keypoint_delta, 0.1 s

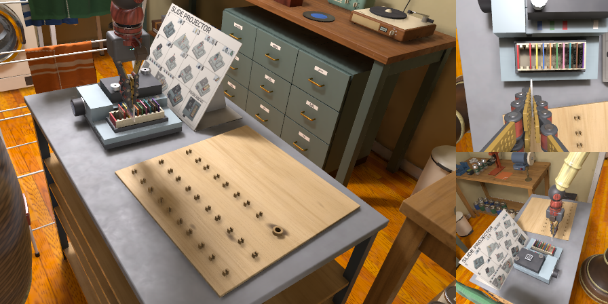R -207 507 922, -3 100 7, 83 -2 56, 2. Base. Camera 671, 6 58 81, 100 -10 0

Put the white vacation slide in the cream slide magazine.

R468494535497498507490499502 B500500500
